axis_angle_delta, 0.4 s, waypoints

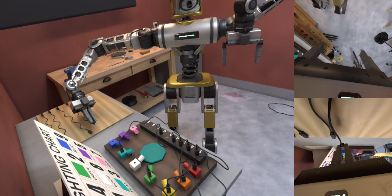R 422 -458 63, 42 57 -71, -88 44 -17, 11. L 262 219 260, 0 0 -100, 0 100 0, 110. Base. Camera 1038 44 524, -84 -27 -47, -23 96 -15

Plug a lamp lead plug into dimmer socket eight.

right position: -0.1 3.9 4.8; rotation: -0.45 -0.58 0.68 38.7; gripper: 0.0
left position: 0.0 0.0 0.0
base: 0.0 0.0 0.0
